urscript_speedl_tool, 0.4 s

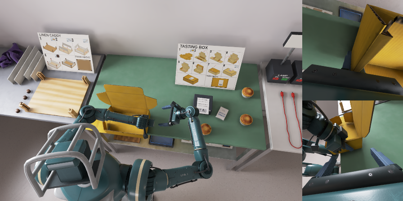R -34 1103 521, -81 56 18, 21 0 98, 106. L -133 1195 527, 8 91 41, -99 1 17, 10. Base. Camera 1220, -8 86 50, 100 9 0

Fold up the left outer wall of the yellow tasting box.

speedl(in_tool([0.000, 0.000, 0.000, 0.00, 0.00, 0.00]), a=5) # right
rq_move(145) # right
speedl(in_tool([0.000, 0.000, 0.000, 0.00, 0.00, 0.00]), a=5) # left
rq_move(189) # left
set_base([0.000, 0.000, 0.000])
